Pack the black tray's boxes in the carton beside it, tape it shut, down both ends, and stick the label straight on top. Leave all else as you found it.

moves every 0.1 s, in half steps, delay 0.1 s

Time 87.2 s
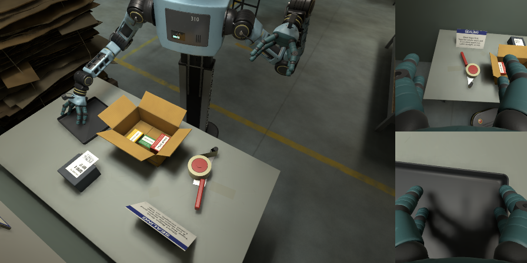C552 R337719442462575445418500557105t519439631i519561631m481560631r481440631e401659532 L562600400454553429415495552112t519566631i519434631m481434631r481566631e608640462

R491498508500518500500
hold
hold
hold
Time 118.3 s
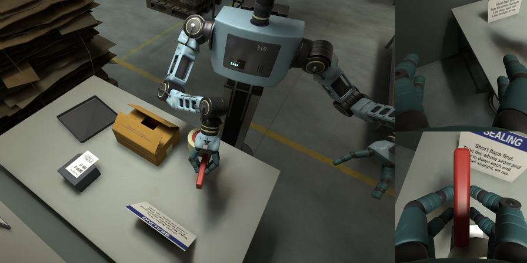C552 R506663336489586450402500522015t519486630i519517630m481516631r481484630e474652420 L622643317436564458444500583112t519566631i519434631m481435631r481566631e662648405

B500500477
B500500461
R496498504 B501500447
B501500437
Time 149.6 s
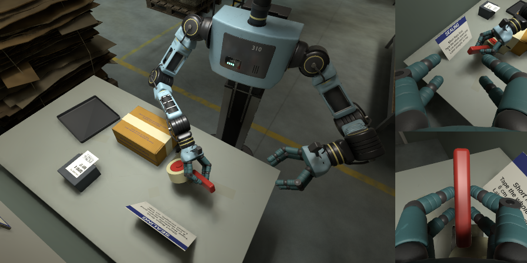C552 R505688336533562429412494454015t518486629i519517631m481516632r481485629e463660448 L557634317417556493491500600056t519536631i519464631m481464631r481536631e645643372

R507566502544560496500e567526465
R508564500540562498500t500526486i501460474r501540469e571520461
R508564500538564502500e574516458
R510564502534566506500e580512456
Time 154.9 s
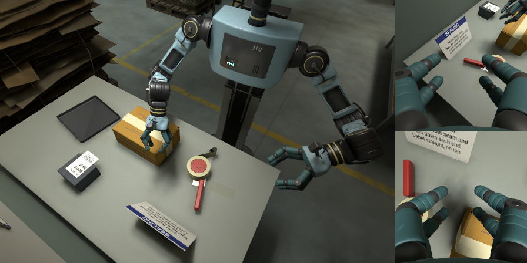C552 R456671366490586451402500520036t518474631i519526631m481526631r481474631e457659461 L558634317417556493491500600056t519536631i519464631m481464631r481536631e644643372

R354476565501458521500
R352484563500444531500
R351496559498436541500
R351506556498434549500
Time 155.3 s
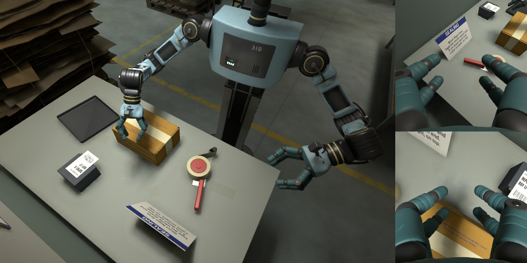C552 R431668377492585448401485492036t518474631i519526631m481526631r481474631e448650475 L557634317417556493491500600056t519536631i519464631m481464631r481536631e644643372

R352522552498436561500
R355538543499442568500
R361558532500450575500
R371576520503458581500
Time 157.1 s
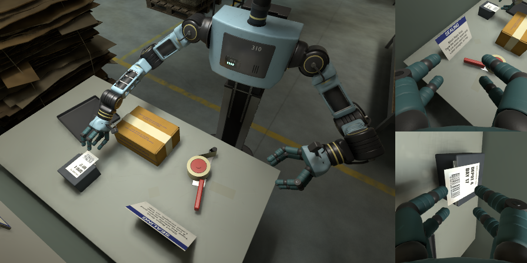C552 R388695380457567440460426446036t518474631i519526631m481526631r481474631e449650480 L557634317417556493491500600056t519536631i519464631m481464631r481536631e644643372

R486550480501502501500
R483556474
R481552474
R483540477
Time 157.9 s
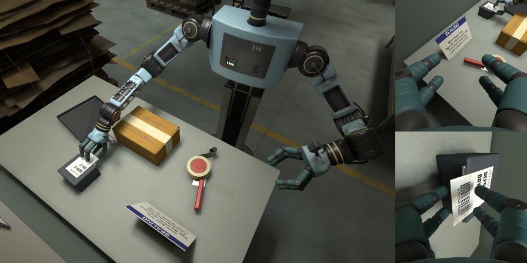C552 R384707374456567440461426446036t518474631i519526631m481526631r481474631e451653469 L557634317417556493491500600056t519536631i519464631m481464631r481536631e644643372

hold
Rt500504500i500494500m500495500r500504500
hold
Rt500504500m500495500r500504500
Rt500504500i500494500m500495500r500504500
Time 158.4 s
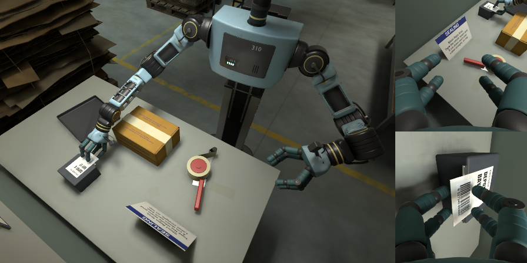C552 R384707374456567440461426446027t518478631i519521631m481522631r481477631e451653469 L557634317417556493491500600056t519536631i519464631m481464631r481536631e644643372

Rt500504500i500495500m500495500r500504500
Rt500504500i500494500m500495500r500504500
Rt500504500i500494500m500495500r500504500
Rt500504500i500494500m500495500r500504500
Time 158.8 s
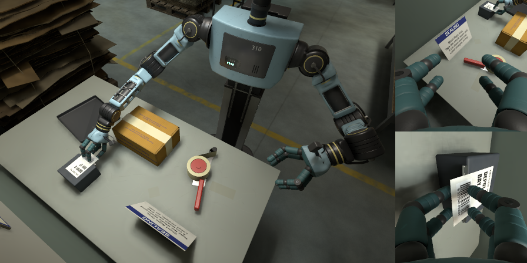C552 R384707374456567440461426446016t518483631i519515631m481516631r481482631e451653469 L557634317417556493491500600056t519536631i519464631m481464631r481536631e644643372

Rt500504500i500494500m500495500r500504500
Rt500504500i500494500m500495500r500504500
Rt500504500i500494500m500495500r500504500
Rt500504500i500499499m500495500r500504500
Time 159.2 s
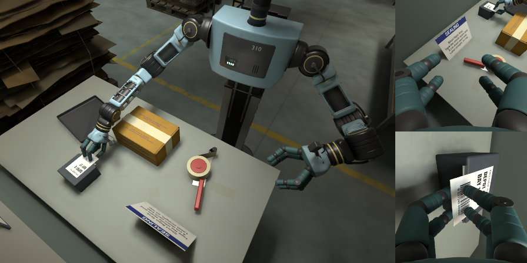C552 R384707374456567440461425446006t518487631i519510632m481511631r481486631e451653469 L557634317417556493491500600056t519536631i519464631m481464631r481536631e644643372

Rt500505500i500500499m500495500r500504500
Rt500505500m500499500r500504500
Rt501500500r500504501
Rt500501499i500497499m500496498r500501500
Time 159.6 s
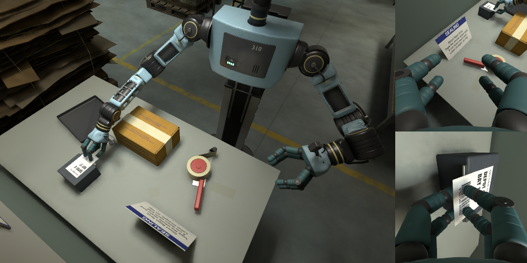C552 R384707374455567440461425446004t518491631i519511631m481510632r481490631e451653469 L557634317417556493491500600056t519536631i519464631m481464631r481536631e644643372

Rt500504498i500492497m500490496r500505497
Rt500509496i500487494m500486494r500511494
Rt500510496i500486493m500484493r500513493
Rt500508497r500511495
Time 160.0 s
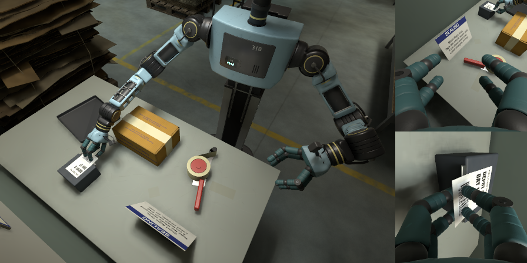C552 R383706374455566440461425446000t518493630i519508630m481508631r481492630e451653469 L557634317417556493491500600056t519536631i519464631m481464631r481536631e644643372

Ri500487494
Rt500506497
Ri500487494m500485493
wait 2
R501492501
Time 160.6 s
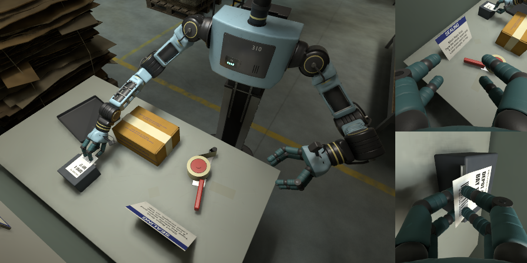C552 R383706374455566440461425446000t518493630i519508630m481507631r481493629e451653469 L557634317417556493491500600056t519536631i519464631m481464631r481536631e644643372

R500480500
R499466499
R499456499
R497444497
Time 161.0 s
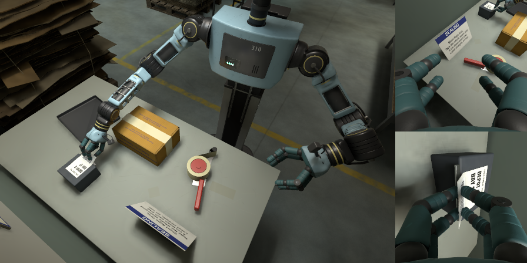C552 R383702373455567440461425446000t518494629i519506630m481506630r481494629e450652469 L557634317417556493491500600056t519536631i519464631m481464631r481536631e645643372

R497436497m500486493r500508497
R496430493
R497426494
R500416497
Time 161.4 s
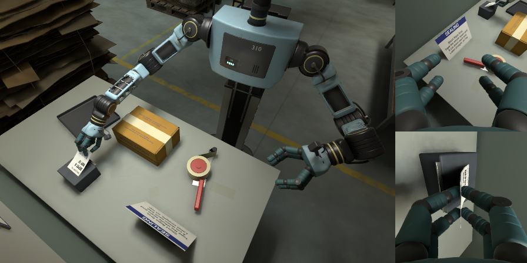C552 R382692372455567440461426446000t518494629i519506630m481505630r481493629e447650470 L557634317417556493491500600056t519536631i519464631m481464631r481536631e644643372

R504410504
R507418507
R506434509
R503458506
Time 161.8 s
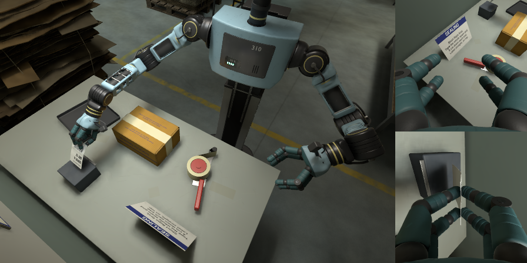C552 R383678373455567440461425446000t518494629i519506630m481505630r481493629e445646473 L557634317417556493491500600056t519536631i519464631m481464631r481536631e644643372

R503478503
hold
hold
hold
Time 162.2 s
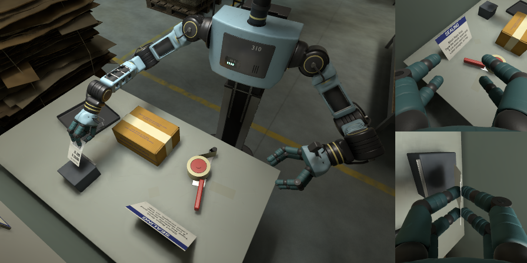C552 R383676373455567440461426446000t518494629i519506630m481505630r481493629e444645473 L557634317417556493491500600056t519536631i519464631m481464631r481536631e644643372

hold
B499499496
B496498485
B492496470
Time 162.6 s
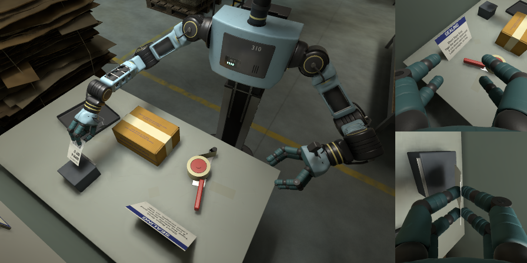C552 R382676376454567441460426447000t518494629i519506630m481505630r481493629e444645476 L555635318417556494493500600056t519536631i519464631m481464631r481536631e643643371

B488493454
B485491442
B482491434
B481491429
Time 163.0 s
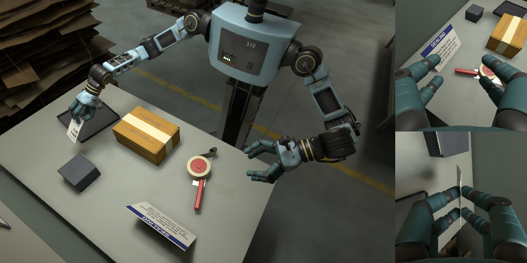C552 R371676413446567449452426454000t518494629i519506630m481505630r481493629e449645501 L533634328417556507509500600056t519536631i519464631m481464631r481536631e629643366

B481490429
B483490433
B485492441
B487494451
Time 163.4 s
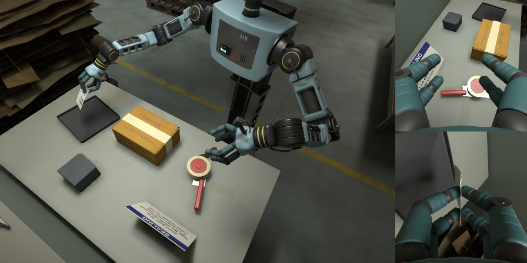C552 R367676461437567461443425465000t518494629i519506630m481505630r481493629e460645531 L508634345420556524528500596056t519536631i519464631m481464631r481536631e609643363

B491495466
B496497482
hold
Rt500505498m500486492
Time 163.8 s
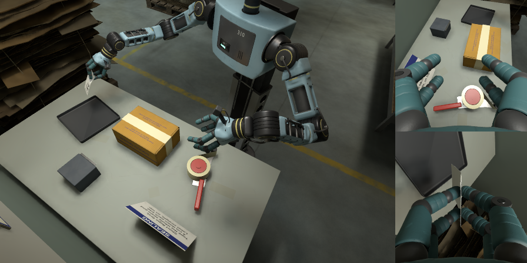C552 R367676476434567465441425468000t518494629i519506630m481505630r481493629e465645540 L501634351422556529535500594056t519536631i519464631m481464631r481536631e603643362

hold
hold
hold
hold
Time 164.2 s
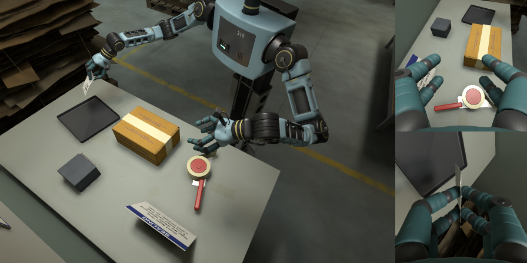C552 R367676475434567465441425468000t518494629i519506630m481505630r481493630e465645540 L501634350422556529535500594056t519536631i519464631m481464631r481536631e603643362

hold
hold
R516496485 Lt500493500i500507500m500507500r500493500
R532492466 Lt500488500i500512500m500512500r500488500
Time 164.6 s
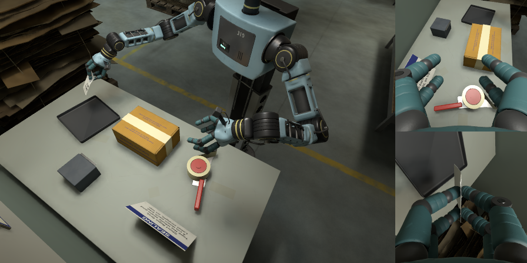C552 R367676475434567465441426468000t518494629i519506630m481505630r481493630e465645540 L501634350422556529535500594055t519536631i519464631m481464631r481536631e603643362

R555490438500498500500 Lt500488500i500512500m500512500r500488500
R575490416499494499500 Lt500488500i500512500m500512500r500488500
R592492396497486494500 Lt500489500i500512500m500512500r500488500
R603490388496476493500 Lt500495500i500506500m500506500r500494500
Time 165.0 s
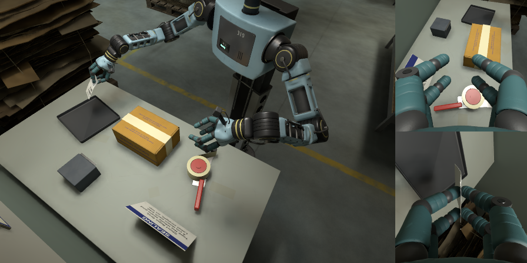C552 R378674463436567463442426467000t518494629i519506630m481505630r481493630e467649537 L501634350422556529535500594023t519519631i519479631m481480631r481521631e603643363

R609490383494466491500 Lt500493498i500513496m500513496r500487496
R612490383494460494500 Lt500496500i500505500m500505500r500495500
R613490384494458497500 Lt500493498i500512496m500512496r500488496
R615490385496458501500 Lt500483492i500525487m500525487r500475487
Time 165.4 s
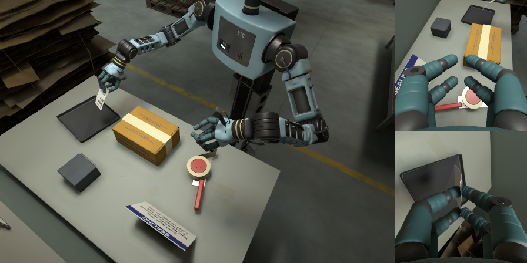C552 R396673443446568450447427458000t518494629i519506630m481505630r481493630e467652533 L501634350422556529535500594007t519512630i519489630m481489630r481511630e603643363

R616488387498458507500 Lt500497500i500505499m500505499r500495499
R619486387498460510500 Lt500505503i500492504m500492503r500507503
R620486388498468510500 Lt500506503i500491504
R622486390498476507500t500504499i499488494m499485492r499508497 L500500503m500494502r500505502
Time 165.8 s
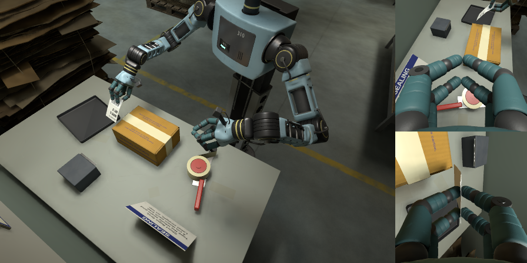C552 R415671424456566439460425448000t518494629i519506630m481505630r481493630e468655526 L501634350422556529535500594005t519512631i519490630m481490630r481510630e603643363

R617484397 L490512513
R610484404 L477528525
R593486423 L456550543497502497500
R571492447 L437566559494506494500
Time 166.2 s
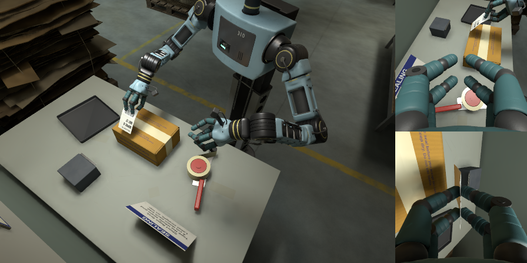C552 R433669407458565436465424446000t518494630i519506630m481505630r481493630e471660513 L498638353423556529535500594010t519513631i519487631m481487631r481513631e602645363

R551506484 L420580570492510491500
R538522513 L409586578490512490500
R532536536 L400588584492514489500
R531544546 L397586586492514489500
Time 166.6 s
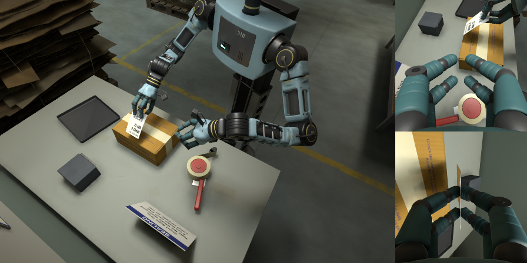C552 R441672406458565436465424446000t518494630i519506630m481505630r481493630e474662513 L483653365428562531541502591010t519513631i519487631m481487631r481513631e591649364

R526548541 L394584586492514489500
R519552534 L393582585492514489500
R515550527 L390580585494514489500
R517548526 L387576585496514490500
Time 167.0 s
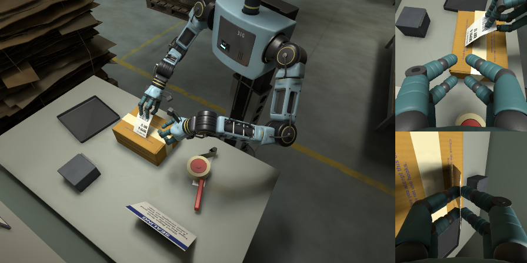C552 R445680412458565436465424446000t518494630i519506630m481505630r481493630e478664520 L466667378435567535548502588010t519513631i519487631m481487631r481513631e574653369

R515544524 L390568582497514491500
R514544523 L399560577499512493500
R512542519 L416548563
R513540516 L437538547
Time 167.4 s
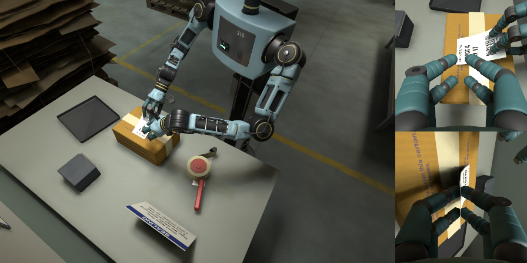C552 R447687416458564436465424446000t518494630i519506630m481505630r481493630e482665525 L449678391441571539555499584010t519513631i519487631m481487631r481513631e556653376

R510528510 L463522528
hold
L496502504
hold
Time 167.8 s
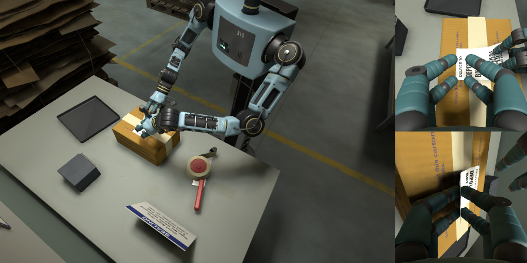C552 R448691417458565436465424446000t518494630i519506630m481505630r481493630e483665527 L444680394441571539555500584010t519513631i519487631m481487631r481513631e552652379

hold
hold
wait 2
L504498499
hold
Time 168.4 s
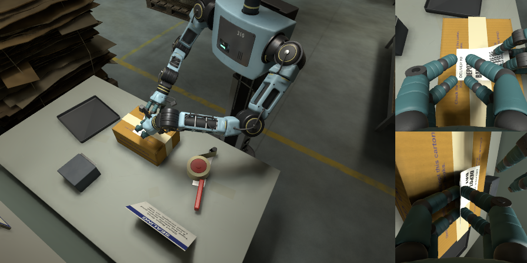C552 R448691417458565436465424446000t518494630i519506630m481505630r481493630e483665527 L444681394441571539555500584010t519513631i519487631m481487631r481513631e552652379

hold
hold
hold
L490508510
L477518517
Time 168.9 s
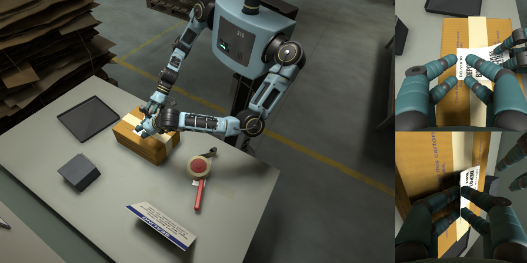C552 R448691417458565436465424446000t518494630i519506630m481505630r481493630e483665527 L443681394441571539555500584010t519513631i519487631m481487631r481513631e552652379

L461530529
L451538536
L459542532
L473542524
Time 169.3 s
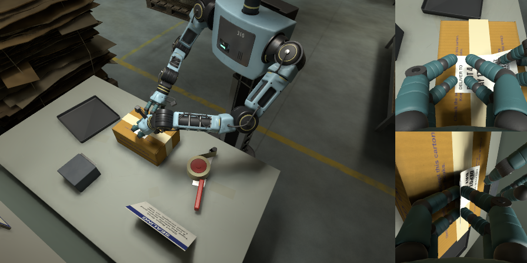C552 R448691417458565436465424446000t518494630i519506630m481505630r481493630e483665527 L436687399441571539555499584010t519513631i519487631m481487631r481513631e545651384

L489538511
L497532506
L501520501
Lr500501501
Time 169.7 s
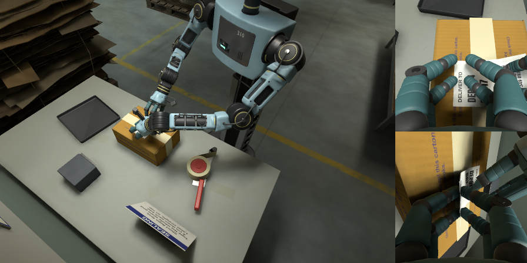C552 R448691417458565436465424446000t518493630i519505630m481505630r481493630e483665527 L434691401441570539555500584010t519513631i519487631m481487631r481512630e543651387

hold
Rt501506498i499490495m499486492r499508497
Lm500500501r500502502
hold
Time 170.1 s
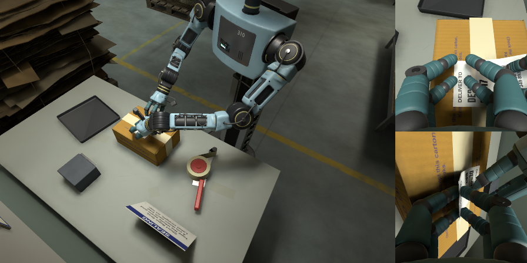C552 R448691417458564436465424446000t519493630i519505630m481505630r481493630e483665527 L434691401441570539555500584010t519513631i519487631m481487631r481512630e543651387

R501498499t500503498i500495497m500493496r500504498
R500494497t499500500i500499500m500500501r500501500 Lr500503502
R500492497t500497500i500502500m500502500r500498500
R500490497t500495500i500504500m500504500r500496500
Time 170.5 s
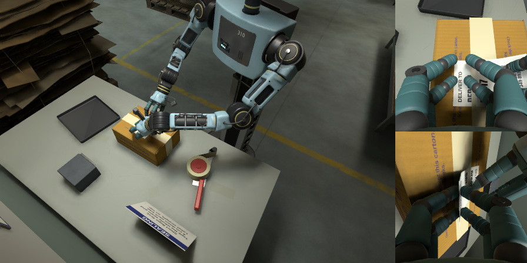C552 R448690417458565436465424446000t519492631i519506630m481506631r481492630e483665526 L434691401441570539555500584010t519513631i519487631m481487631r481512631e543651387

R499490496t500489500i500511500m500513499r500488500
R499488496t500482500i500517501m500518500r500480500
Rt500482500r500479500 Lr500504502
Rt500486500r500483500 L503514500
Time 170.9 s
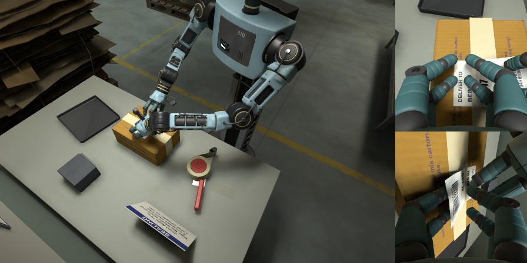C552 R447689416458564436465423446029t519475631i519520631m481521631r481475631e482665525 L434691401441570539555500584010t519513631i519487631m481487631r481512631e543651387

R503496503t500491499i500505500r500489499
Rt500496499i500499500m500499500r500496499
Rt500506499i500492498m500492499r500509499
Rt500512499i500486497m500487497r500517498
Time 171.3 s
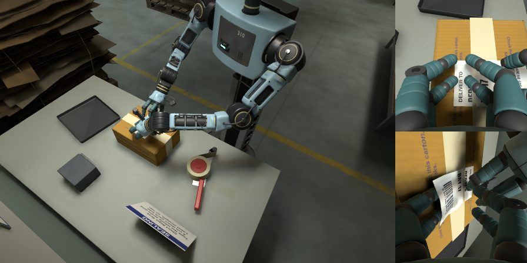C552 R447689415458564436465423446036t518470630i519522630m481522630r481469630e482665525 L434691401441570539555500584010t519513631i519487631m481488631r481513631e543651387

R504498507t500512499i500486496m500486496r500518497
R506500509e494496508
R508500511t500505499i500494499m500495499r500506499 Lr500504502
R511498514t500502500i500499501m500499501r500502500
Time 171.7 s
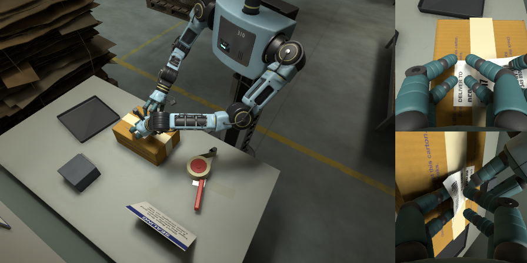C552 R447689416458564436465423446010t518482629i519509627m481509627r481484629e482665526 L434691401441570539555500584010t519513631i519487631m481488631r481513631e543651387

R512498519i500502502m500502502
R514496520r500500501 Lm500498501
R514496520t500500501i500502502m500502502 Lr500503502
R512496519m500502501r500499500 Lm500497501r500501502
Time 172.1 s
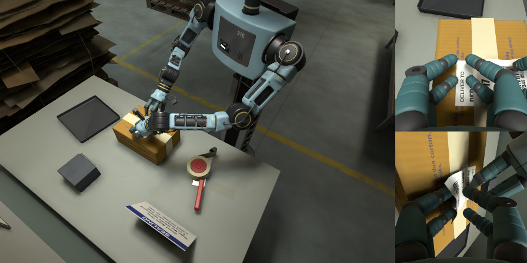C552 R449689418458564436465423446011t518483630i519510629m481511629r481483631e482664529 L435691401441570539555499584010t519513631i519487631m481488631r481516631e543651387

R510498519t500494501i500513502m500512502r500494500
R508498520t500492501i500514502m500513502r500490500 Lr500499501
R507498518i500512501m500511501r500491500
Rr500496500 Lm500499500r500498500
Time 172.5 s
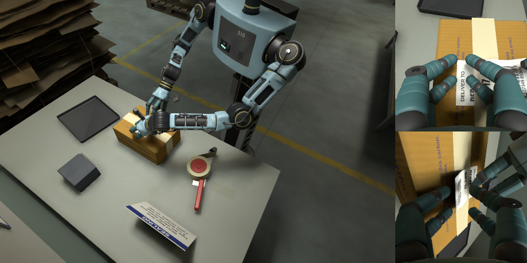C552 R451688421458564436465423446030t518476631i519522631m481522631r481476631e483664531 L435691401441570539555499584010t519513631i519487631m481485632r481515632e543651387

Rm500503500
Lm500500499r500498500
hold
Lm500501499r500497500
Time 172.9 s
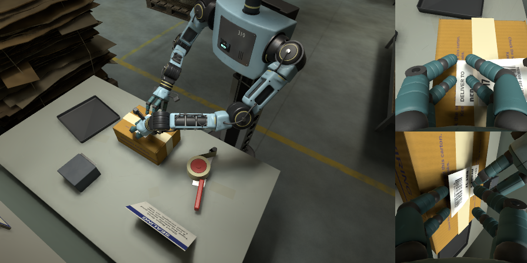C552 R451688421458564436465424446034t518475631i519525631m481525631r481475631e483664531 L435691401441570539555499584010t519513631i519487631m481486631r481515632e543651387

Lm500501500r500497500
hold
R500502497 Lr500496500
R499502496
hold
R499502499 Lr500495500
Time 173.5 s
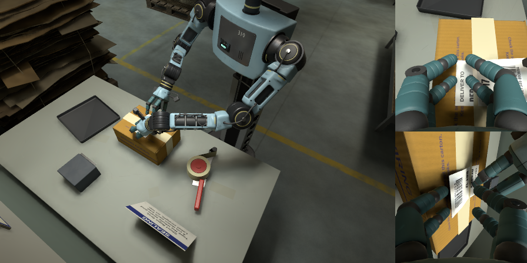C552 R451688421458564436465424446034t518475631i519525631m481525631r481475631e483664531 L435691401441570540555499584010t519513631i519487631m481486631r481515632e543651387

hold
Lr500495499
Lr500494499
R497500500 L500512497t500506500i500493500m500494500r500501499
R486494508501500499500 L503502500t500513500i500487500m500488500r500510499
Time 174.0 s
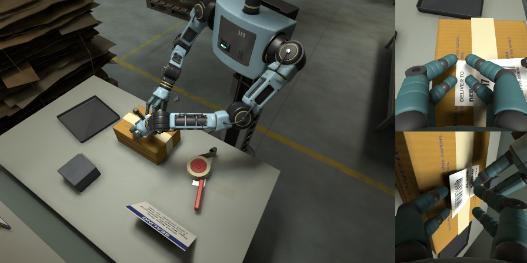C552 R451689421458564436465424446034t518475631i519525631m481525631r481475631e483664531 L435691401441570539555499584013t519515631i519486631m481486631r481515631e543651387

R471488519501500496500 L504490504497502500500t500511500m500487500r500512499
R442476535503498492500 L507478507m500486500r500513500
R416464548506498489500 L513470513
R395454558506496486500 L525472534m500497500r500503500
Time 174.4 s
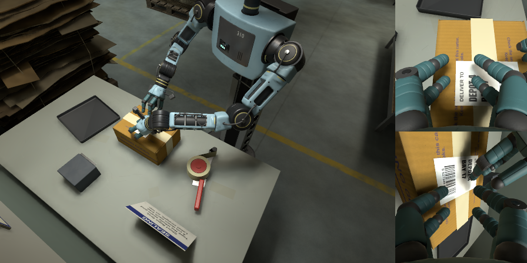C552 R442686426461567437462426444034t518475631i519525631m481525631r481475631e478659535 L435689402441571539555500583035t519526631i519475631m481472631r481527631e544651386

R383450561506496486500 L538484553m500502500r500500501
R379448559504496484500 L544496566
R382448557504496484500 L544506563r500499500
R402454548503496486500 L536516549r500499500
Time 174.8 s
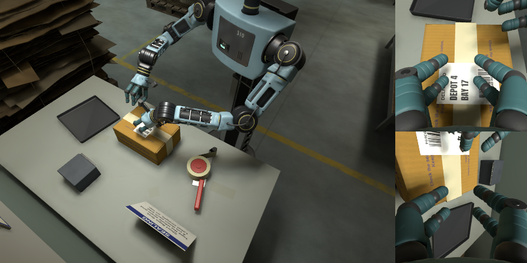C552 R423678436469572438457431441034t518475631i519525631m481525631r481475631e468648540 L441687411441571539555500583035t519526631i519474631m481474631r481527631e550656387

R425464537 L524522530
R456478523503498494500 L513526513
R480488511 L506526506
R496496504501500499500 L504518501
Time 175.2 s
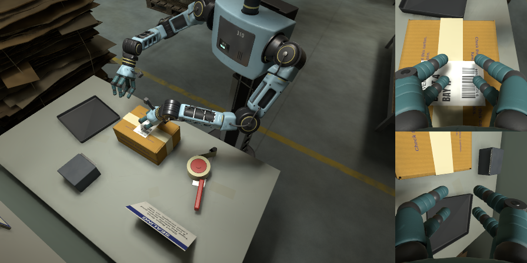C552 R413674441473574439455434440034t518475631i519525631m481525631r481475631e464643541 L444691415441571539555500583035t519526631i519474631m481474631r481526631e552659388

hold
R501500499 L503510500500500500500
hold
L501500499m500501501
